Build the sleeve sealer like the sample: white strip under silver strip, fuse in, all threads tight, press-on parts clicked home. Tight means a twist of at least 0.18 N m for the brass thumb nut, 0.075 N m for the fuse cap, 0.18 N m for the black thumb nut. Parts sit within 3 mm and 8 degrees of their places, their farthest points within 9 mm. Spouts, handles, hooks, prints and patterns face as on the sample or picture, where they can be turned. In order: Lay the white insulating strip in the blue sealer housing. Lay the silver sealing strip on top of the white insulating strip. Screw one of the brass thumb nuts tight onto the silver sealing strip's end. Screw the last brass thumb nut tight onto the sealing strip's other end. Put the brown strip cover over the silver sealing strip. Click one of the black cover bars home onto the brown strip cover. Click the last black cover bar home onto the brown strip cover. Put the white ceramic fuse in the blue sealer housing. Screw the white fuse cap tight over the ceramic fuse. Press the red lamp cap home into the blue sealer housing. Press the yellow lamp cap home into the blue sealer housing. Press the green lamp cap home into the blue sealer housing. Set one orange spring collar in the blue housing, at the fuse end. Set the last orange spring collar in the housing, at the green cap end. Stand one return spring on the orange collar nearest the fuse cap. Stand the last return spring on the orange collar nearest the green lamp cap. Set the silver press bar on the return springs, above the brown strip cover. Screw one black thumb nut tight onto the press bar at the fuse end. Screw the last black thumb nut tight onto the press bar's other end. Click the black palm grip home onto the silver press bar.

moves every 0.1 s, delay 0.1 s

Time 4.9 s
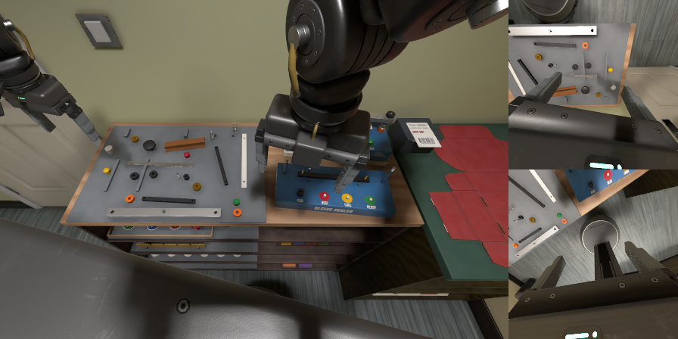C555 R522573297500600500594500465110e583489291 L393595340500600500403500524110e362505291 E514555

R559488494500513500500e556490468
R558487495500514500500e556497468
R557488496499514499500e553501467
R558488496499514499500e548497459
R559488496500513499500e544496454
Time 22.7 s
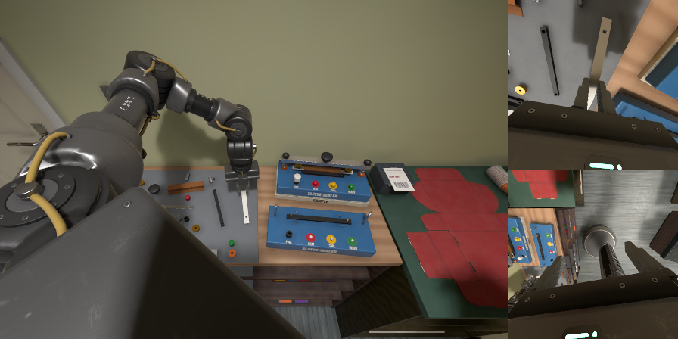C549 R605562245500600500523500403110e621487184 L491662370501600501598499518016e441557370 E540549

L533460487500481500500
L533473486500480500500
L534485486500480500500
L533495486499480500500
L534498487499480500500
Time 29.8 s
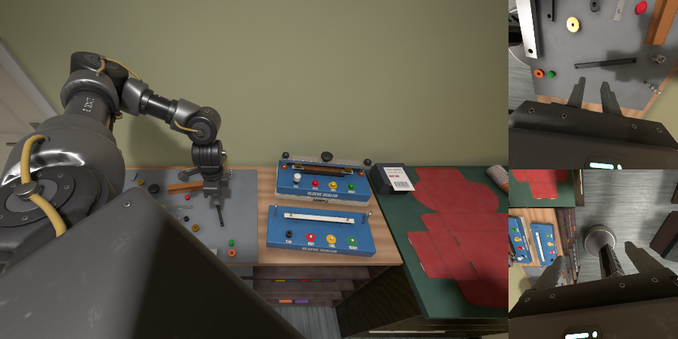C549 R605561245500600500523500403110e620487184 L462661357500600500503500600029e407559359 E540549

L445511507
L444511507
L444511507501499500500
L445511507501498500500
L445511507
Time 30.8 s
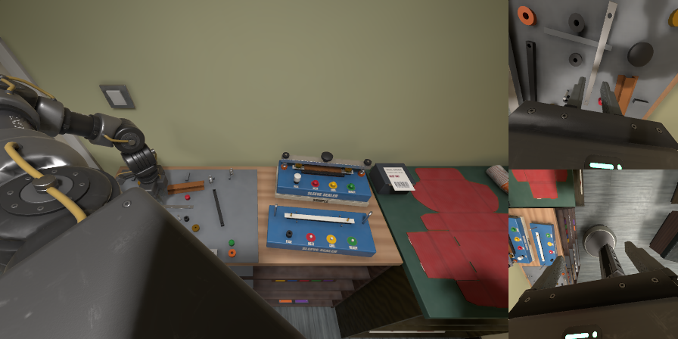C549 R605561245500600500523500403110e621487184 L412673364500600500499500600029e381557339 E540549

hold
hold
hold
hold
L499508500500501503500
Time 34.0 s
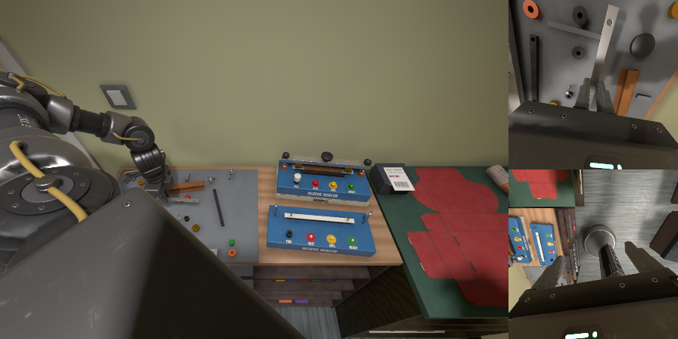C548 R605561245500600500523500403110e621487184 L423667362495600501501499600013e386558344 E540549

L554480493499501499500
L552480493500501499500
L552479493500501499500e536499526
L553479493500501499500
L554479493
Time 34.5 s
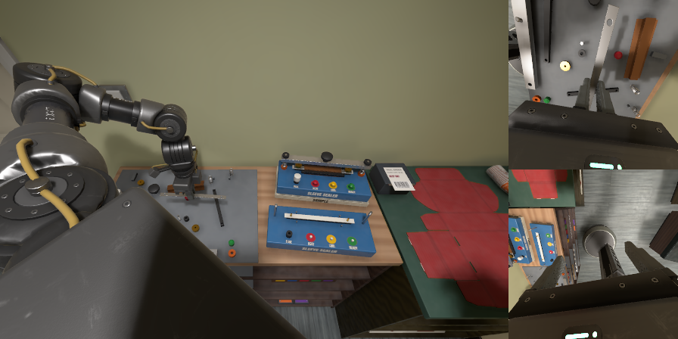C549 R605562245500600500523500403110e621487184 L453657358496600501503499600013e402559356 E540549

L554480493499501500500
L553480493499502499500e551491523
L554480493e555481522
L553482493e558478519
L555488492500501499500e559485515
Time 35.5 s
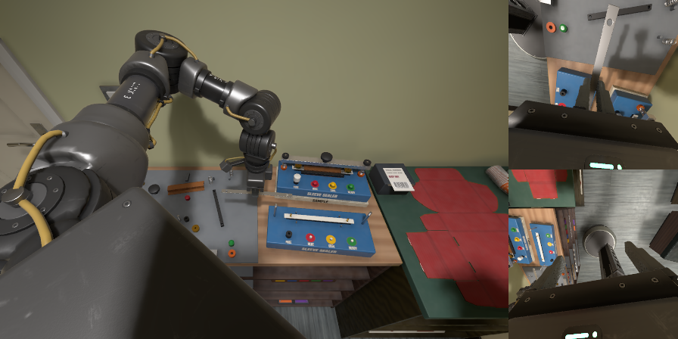C549 R605562245500600500523500403110e620487184 L505646351498600500506500600013e457552370 E540549

L556501492500501499500
L557501493500501499500e554500491
L557501493500501499500
L556503493500501499500
L553511493500501498500
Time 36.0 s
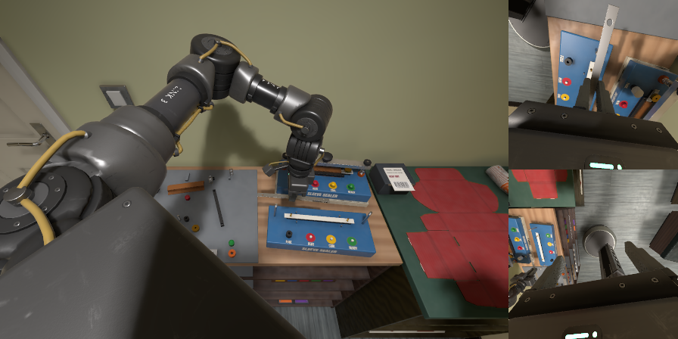C549 R605562245500600500523500403110e620487184 L534646348499600500508500600013e484553364 E540549

L548520493
L537529495500501499500
L525534498
L512533499
L503527500
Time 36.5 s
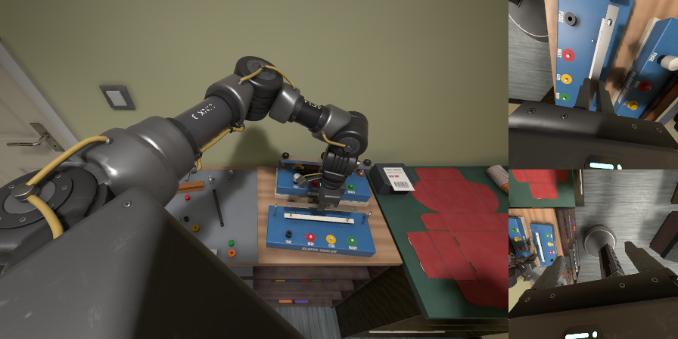C549 R605562245500600500523500403110e620487184 L553658345500600499510501600013e500563356 E540549

L499515500
hold
hold
hold
hold
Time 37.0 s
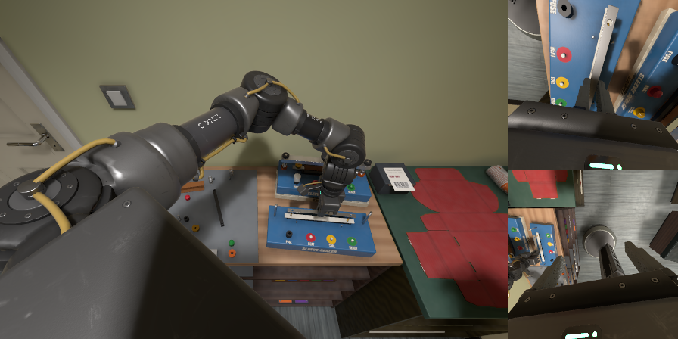C549 R605562245500600500523500403110e620487184 L553664345500600500510500600013e501566355 E540549

L500501501
L500503501
L499505500
L499505499
L500505500
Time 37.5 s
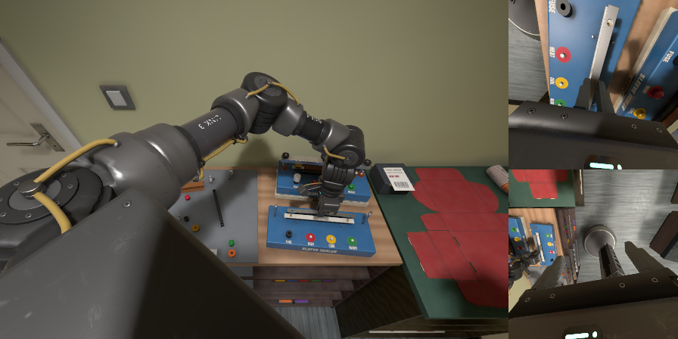C549 R605562245500600500523500403110e620487184 L553665345500600500510500600013e501567355 E540549

L500505500
L500506500
L500506501
L499506501
L499505500
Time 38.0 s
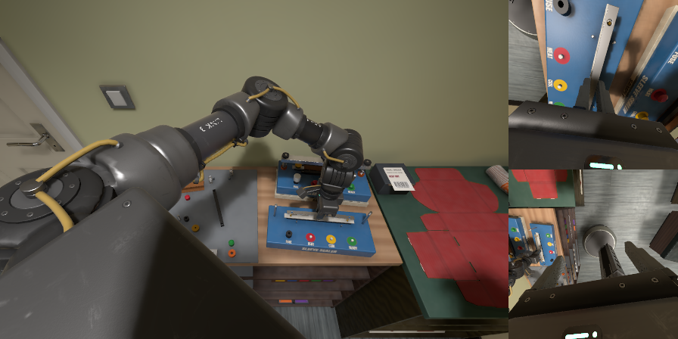C549 R605562245500600500523500403110e620487184 L553668345500600500510500600013e501569354 E540549

L500505500
L500504500
L500505500
L500505500
L500505500
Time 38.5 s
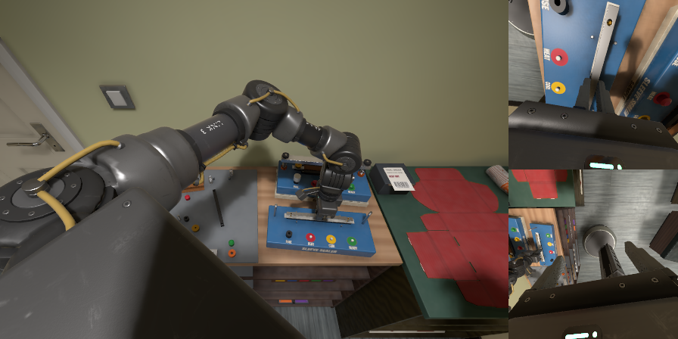C549 R605562245500600500523500403110e620487184 L553670345500600500510500600013e501571354 E540549

L500505500
L500505499
L500505499
L500504500
hold
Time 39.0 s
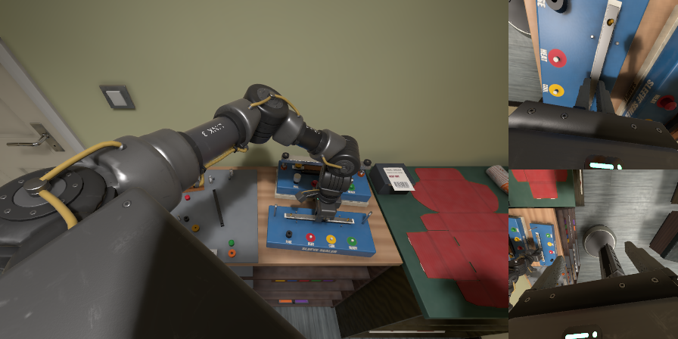C549 R605562245500600500523500403110e620487184 L553673345500600500510500600013e501573353 E540549

hold
hold
L500500500500500500510
L500500500500500500509
hold
hold
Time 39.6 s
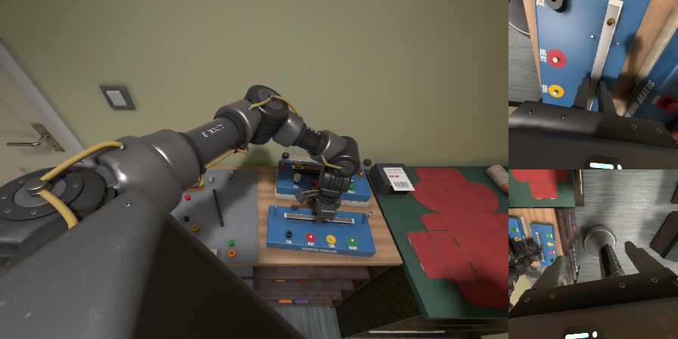C549 R605562245500600500523500403110e620487184 L553673345500600500510500600023e502573353 E540549

L499498500
L496486500
L490473499500499500500
L475467499500498500500
L460469498500498500520
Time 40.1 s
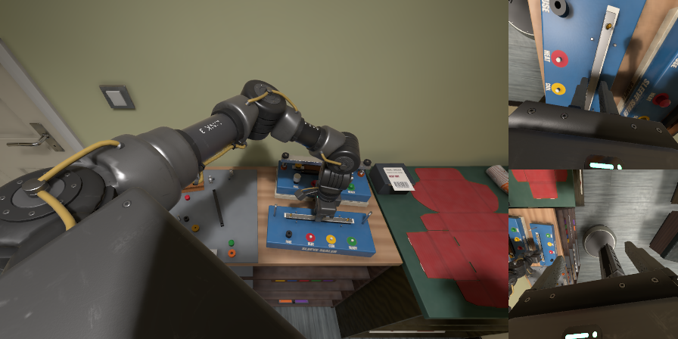C549 R605562245500600500523500403110e620487184 L550666345500600500509500600022e496567357 E540549

L451472498500498500500
L449473498500497500500e457480520
L447478497
L446484497499497501500
L445493497499497501500
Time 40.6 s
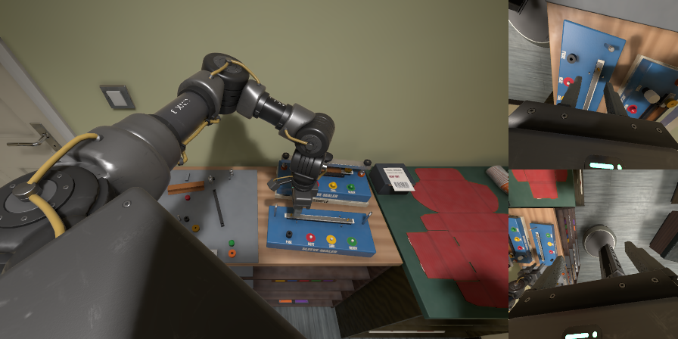C549 R605562245500600500523500403110e621487184 L526653344501600500505499600042e474559367 E540549

L444499497500497500500
L443506497500497500500
L443510497500497501500
L445514497499497501500e451508499
L446517497499497500500e449509495
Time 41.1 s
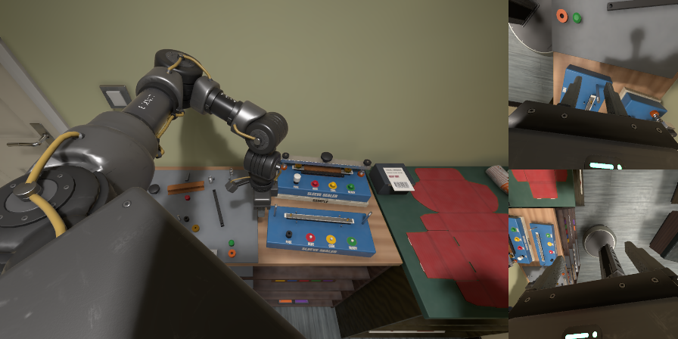C549 R605562245500600500523500403110e621487184 L496656342500600500499500600042e448562370 E540549

L447518498500497500500e446509493
L446518497500497500500e446508489
L446518497500497500500
L445518497500497500500
L446518497500497500500
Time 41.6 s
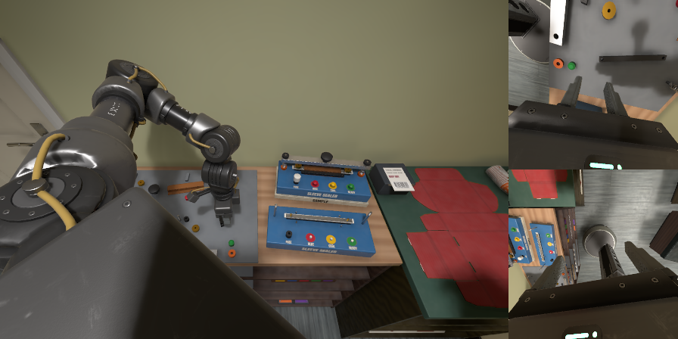C549 R605562245500600500523500403110e621487184 L471664341500600500494500600042e420566364 E540549

L447518497500497500500
L452517498
L460517498500498500500
L474519499
L488519500
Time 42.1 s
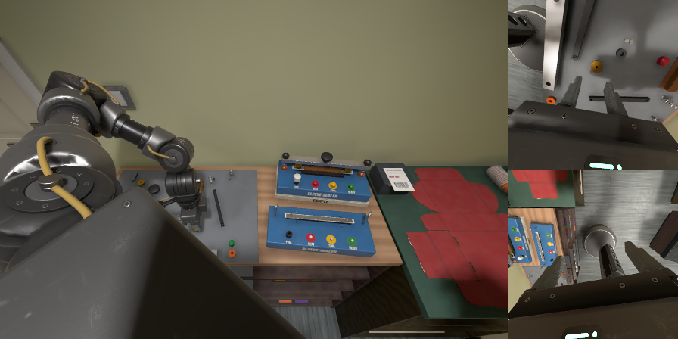C549 R605562245500600500523500403110e621487184 L448673340500600500490500599042e399566353 E540549

L496513500
L500505500
hold
hold
hold
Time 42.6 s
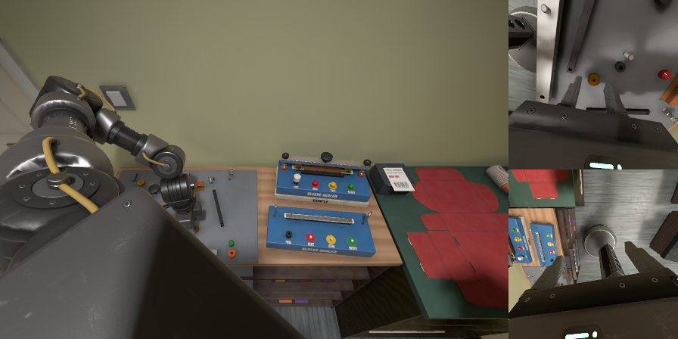C549 R605562245500600500523500403110e620487184 L446677340500600500490500599042e399567353 E540549

hold
L501507502
L502514503
L501517502
L500516500
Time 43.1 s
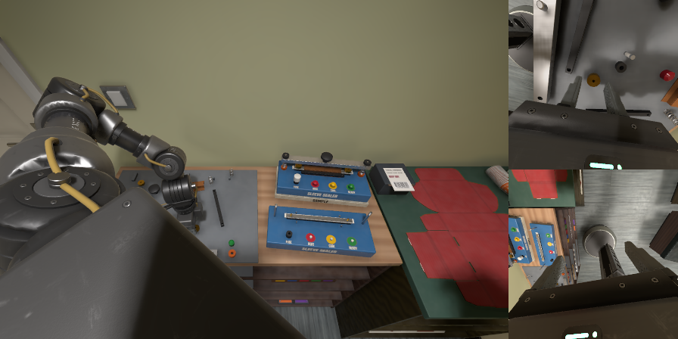C549 R605562245500600500523500403110e621487184 L446681341500600500490500599042e401570354 E540549

L499511500
L499506500
hold
hold
hold
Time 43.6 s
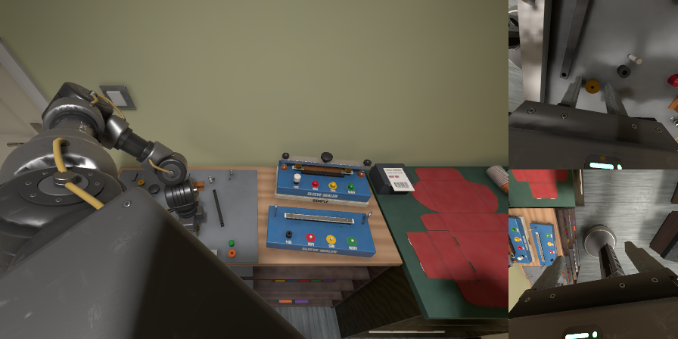C549 R605562245500600500523500403110e621487184 L446685341500600500490500599042e402571354 E540549

L500500499500500500478
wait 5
L500500500500500500494
hold
hold
L504485500
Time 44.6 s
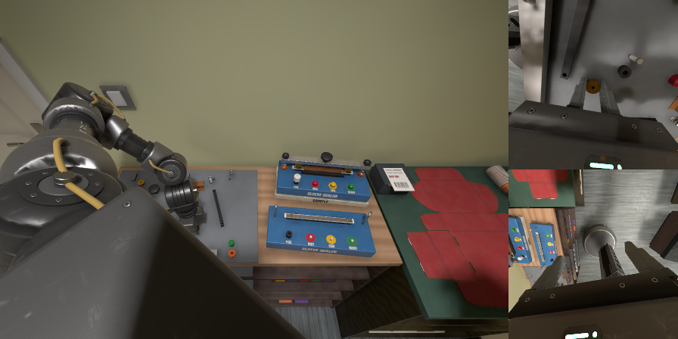C549 R605562245500600500523500403110e621487184 L446685341500600500490500599025e402572354 E540549

L510471501500499500500e500486503
L526467503500498500500e516487512
L542471503500498500500e533494520
L552475504500498501500
L555477505500497501500
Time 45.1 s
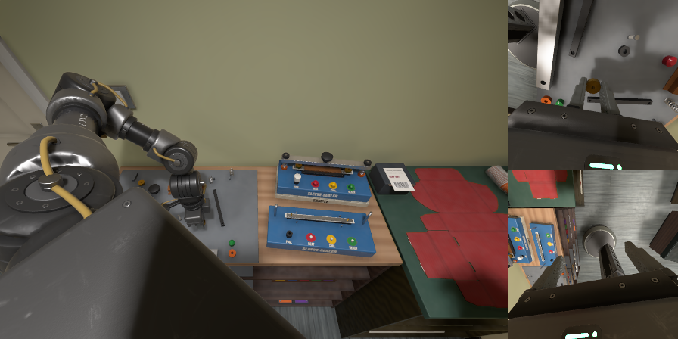C548 R605562245500600500523500403110e621487184 L458672342501600500487500599025e412567361 E540549

L555477505500497500500
L554477504500497500500
L553477504500497500500
L553477504500497500500
L554477504500497500500
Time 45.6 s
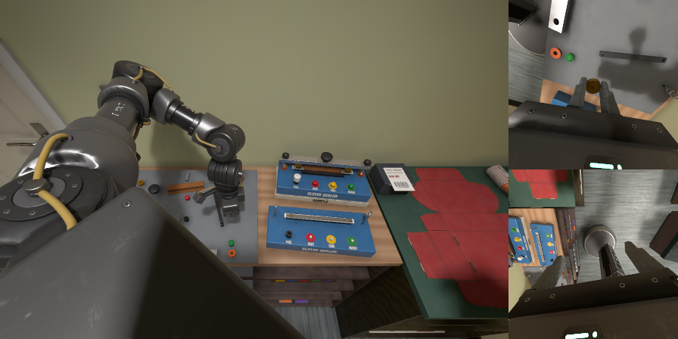C549 R605562245500600500523500403110e621487184 L485661344500600500482500598025e439564369 E540549

L554478504500497500500e553483505
L555482504500497500500e552485502
L556487505500497500500
L556498504500497500500
L554509504
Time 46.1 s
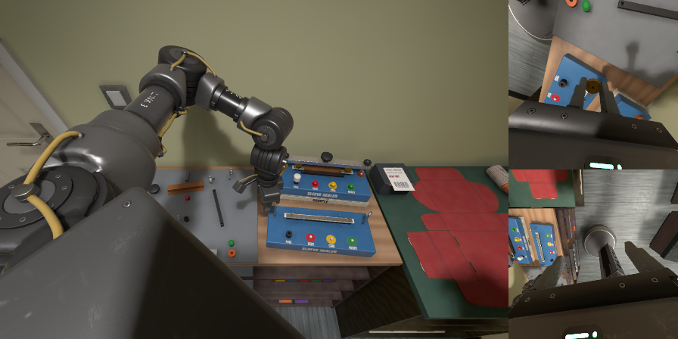C549 R605562245500600500523500403110e620487184 L513652346500600500477500597025e465559369 E540549

L546522503501498499500
L533529503501498499500
L517531502
L506526501
L499515501
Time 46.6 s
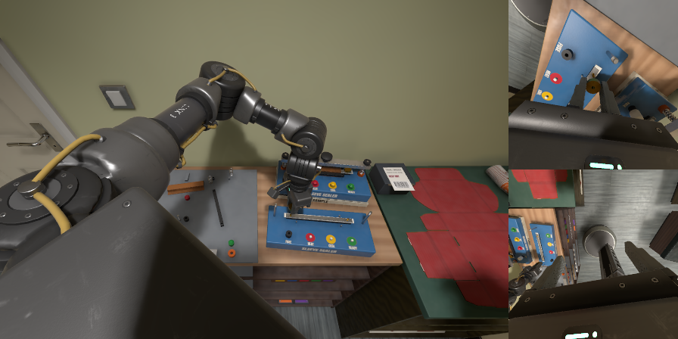C549 R605562245500600500523500403110e620487184 L530663347500600500474500597025e479568365 E540549

L499506500
hold
hold
hold
L499501500
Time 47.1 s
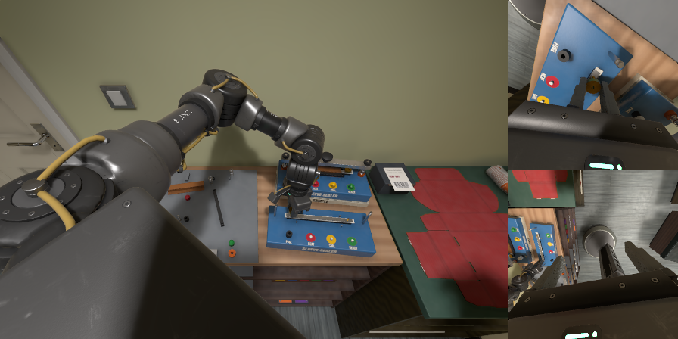C549 R605562245500600500523500403110e620487184 L530666347501600500474500597025e479569364 E540549

L499503501
L499505501
L499505500
L500506499
L500506500
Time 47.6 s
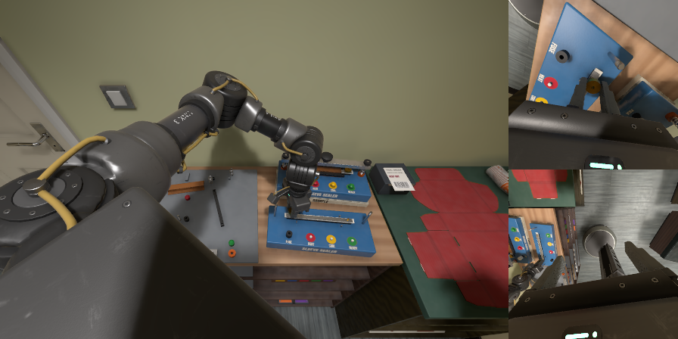C549 R605562245500600500523500403110e620487184 L530668348500600500474500597025e479570364 E540549

L500506500
L500505500
L500505500e503500499
L500505500
L500504500
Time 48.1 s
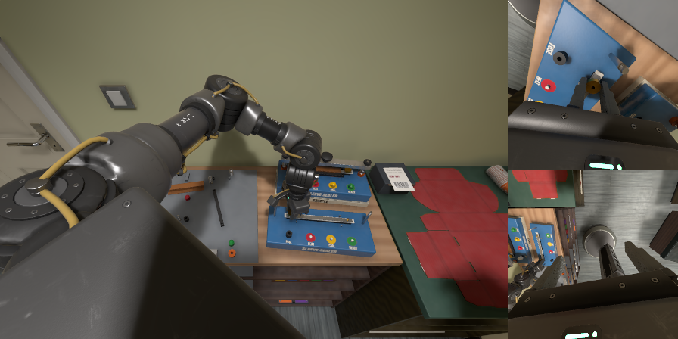C549 R605562245500600500523500403110e620487184 L530671348500600500474500597025e480572364 E540549

L500500500
hold
hold
hold
hold
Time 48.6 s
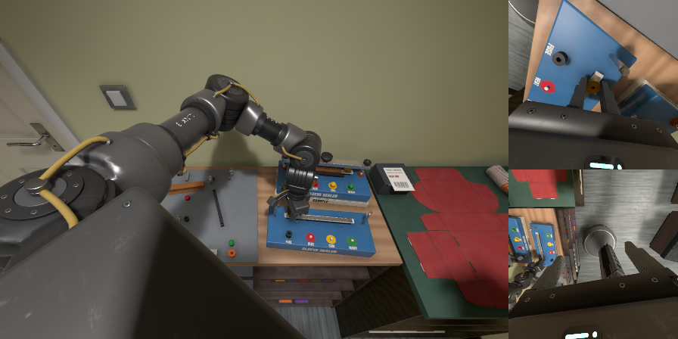C549 R605562245500600500523500403110e620487184 L530671348500600500474500597025e480572364 E540549

hold
L500500500500523500500
L500500500500546500500
L500500500500559500500e508487500
L500500500501560500500
L500500499501561500500
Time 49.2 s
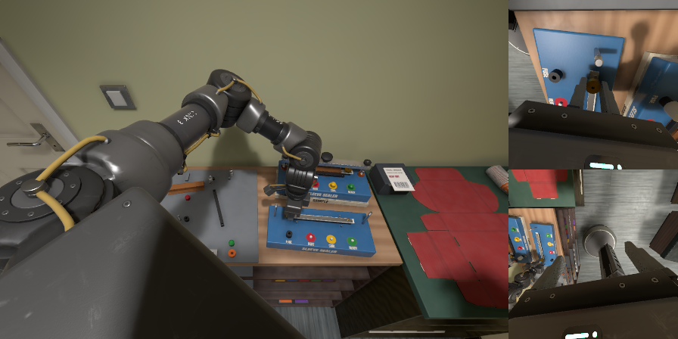C549 R605562245500600500523500403110e621487184 L530672348501600500543500590025e482568364 E540549

L500500499501560500500
L500500499501560500500e511487498
L500500499500561500500e507489499
L500500499500560500500e505494499
L500499499500560500500e500500500
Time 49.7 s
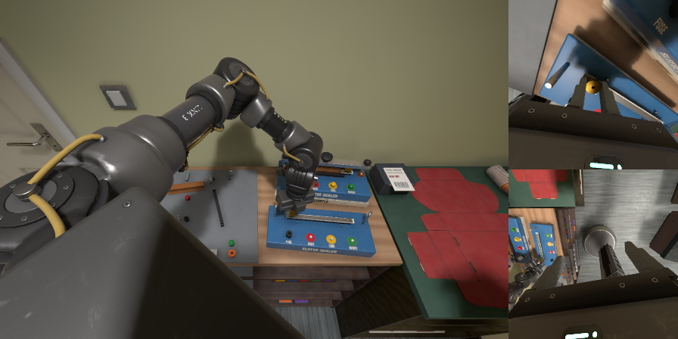C549 R605562245500600500523500403110e620487184 L530671348501600500600499508025e486562363 E540549

L499499499500560500500e500501500
L499499499501560500500e499503500
L499499499501561500500
L499499499501561501500e499502500
L499499499501561501500
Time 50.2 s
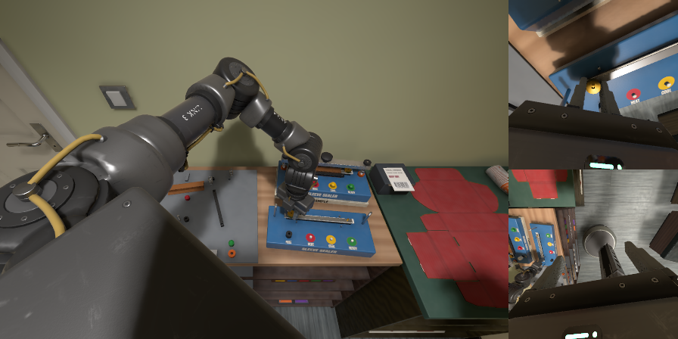C549 R605562245500600500523500403110e620487184 L530672348501600500557500418025e485563363 E540549

L499499499501560501500e499503500
L499499499501560501500
L498499499500561500500e500501500
L498499500500560500500
L498499500501560500500e500502500
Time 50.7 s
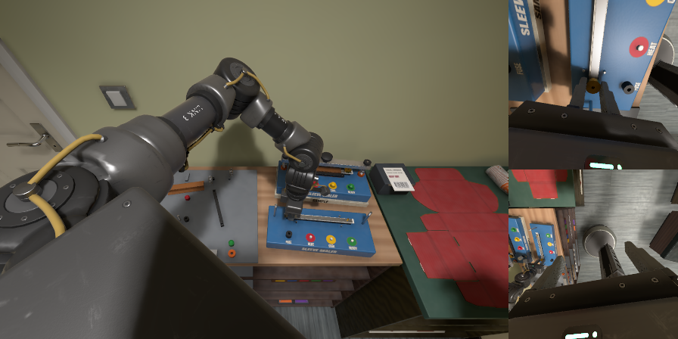C549 R605562245500600500523500403110e620487184 L530672348501600500448500415024e485563363 E540549

L499499500501561500500e500501500
L499499500501559500500e497502501
L499499500500553500500
L499499500500545500500
L499499500500528500500
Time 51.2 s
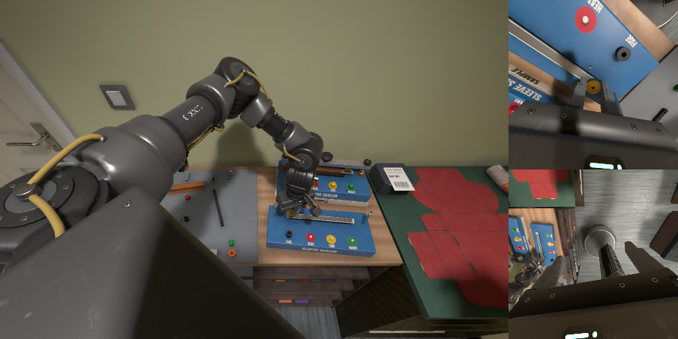C549 R605562245500600500523500403110e620487184 L530671347500600500402500483024e486562363 E540549

hold
hold
hold
L499499501500500500511
hold
hold
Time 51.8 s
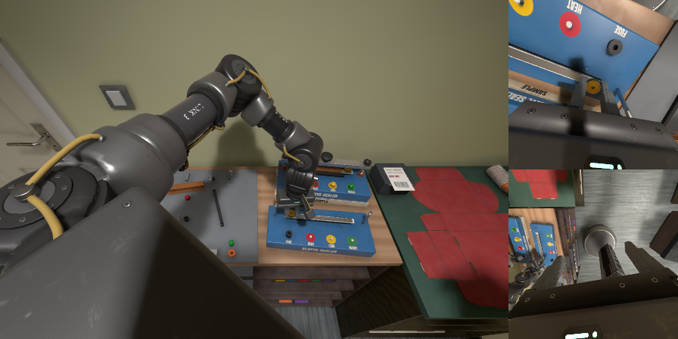C549 R605562245500600500523500403110e620487184 L530671348500600500400500493026e486561363 E540549

hold
hold
hold
L500500499500488500500
L500500499500466500500
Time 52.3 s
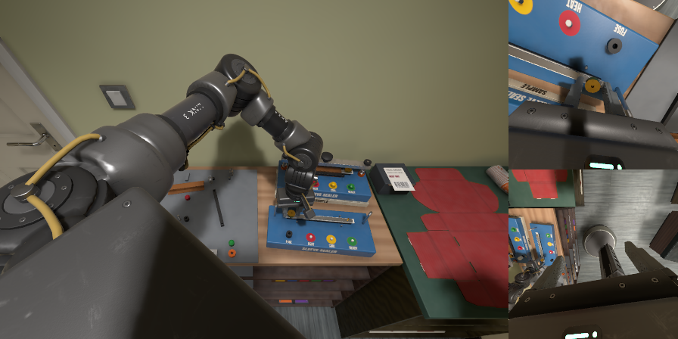C549 R605562245500600500523500403110e620487184 L530671348500600500401500488035e486561363 E540549

L500500500500448500500
L500500500500441500500
L500500500500440500500
L500500500500440500500
L500500500500440500500
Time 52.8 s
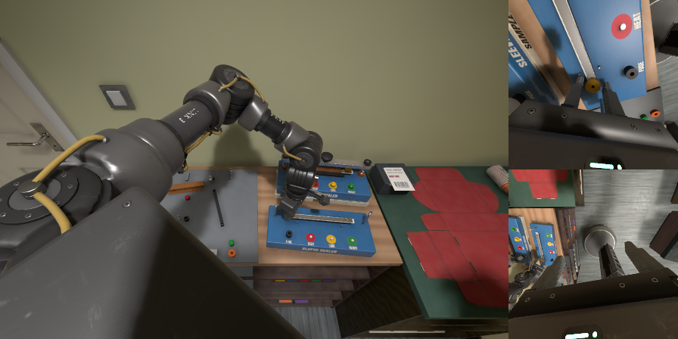C549 R605562245500600500523500403110e620487184 L530671348500600500454500411035e482568364 E540549

L500500500500440500500
L500500500500441500500
L500500500500440500500e495510499
L500500500500439500500
L500500500500439499500
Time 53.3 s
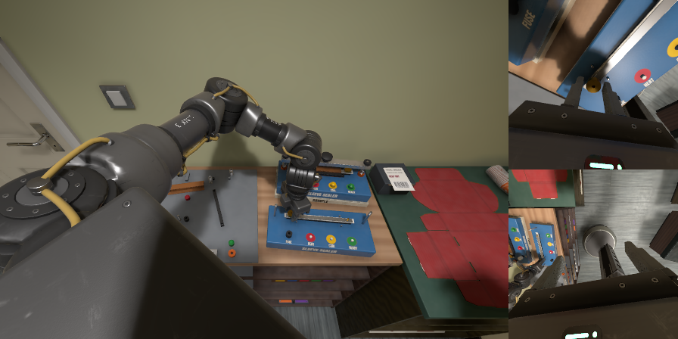C549 R605562245500600500523500403110e621487184 L530671348500600500554500416035e479574363 E540549

L500500500500440500500
L500500500500440500500
L500500499500441500500e499501500
L499500500500440500500
L500499500500440500500e501499500
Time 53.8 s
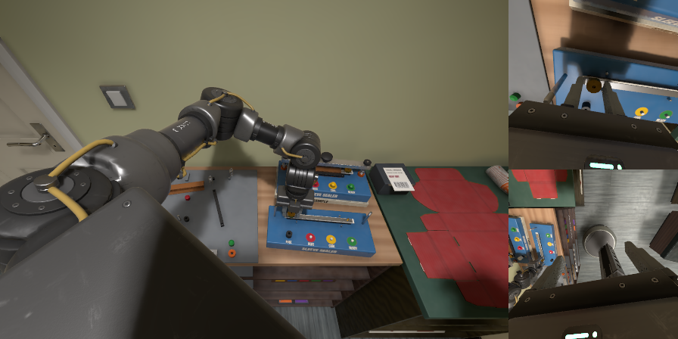C549 R605562245500600500523500403110e621487184 L530671348500600500600500504035e477578363 E540549

L500500500500439500500e501499500
L501500500500440500500
L500500500500440500500e501499500
L499500500500440500500e501499500
L500499500500440500500e501496501
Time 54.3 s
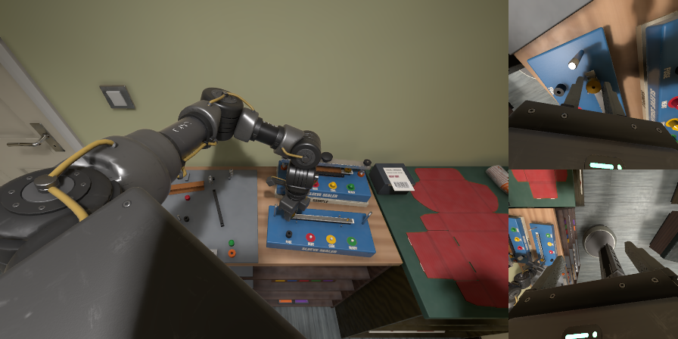C549 R605562245500600500523500403110e620487184 L530671348500600501547499589035e477578363 E540549

L500500499500439500500e500500500
L500500500500440499500e500500500
L500500500500440499500e500500500
L500500500499440500500
L500500500499452500500
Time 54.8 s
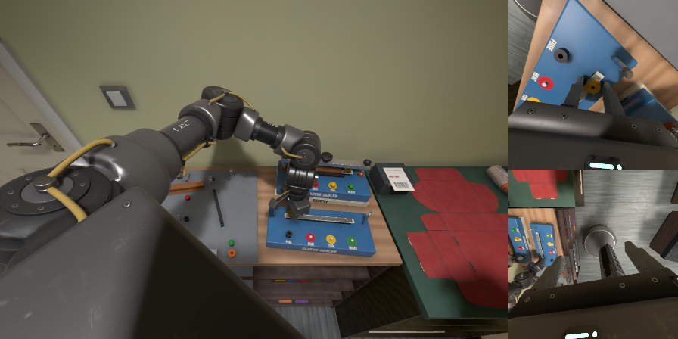C549 R605562245500600500523500403110e620487184 L530671348500600500447500585035e477578363 E540549

L499501500500474500500
L500500500500492500500
hold
hold
L500500500
L500500500500500500487
